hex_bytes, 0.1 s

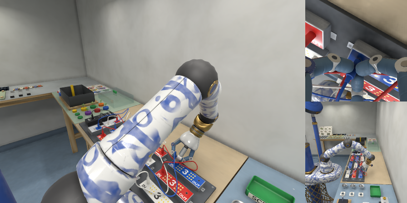R 113 493 517, -51 85 -15, 52 17 -84, 7, tips 0 -12 132, 7 4 128, -11 9 133. Base. Camera 538, 1 37 93, 100 -1 0

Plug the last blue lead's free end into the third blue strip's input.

7E27F77CC7C595C812D638007E47FD8008008007ED808803800800800
